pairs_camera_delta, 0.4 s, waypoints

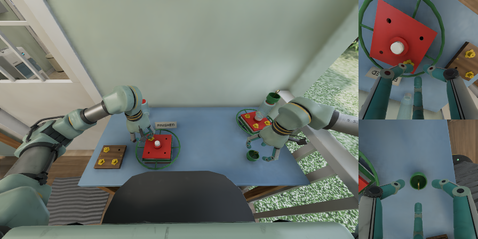R 363 133 552, 0 66 75, -77 48 -42, 65, tips 0 -40 147, 35 20 147, -35 20 147. L -166 79 578, 1 62 78, -55 65 -52, 24, tips 0 20 147, 18 -10 147, -17 -10 147. Base. Camera 597, 0 -66 -75

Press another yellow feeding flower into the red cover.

R: position x=-1 y=+0 z=-1 rotation rx=+0.0 ry=+0.1 rz=+0.0 grip=+1 thumb thumb_x=+0 thumb_y=+0 thumb_z=+0 index index_x=+0 index_y=+0 index_z=+0 middle middle_x=+0 middle_y=+0 middle_z=+0 | L: position x=-117 y=+66 z=-30 rotation rx=-1.6 ry=+14.5 rz=+17.2 thumb thumb_x=+0 thumb_y=+0 thumb_z=+0 index index_x=+0 index_y=+0 index_z=+0 middle middle_x=+0 middle_y=+0 middle_z=+0 | base forward=+0 left=+0 turn_left=+0.0
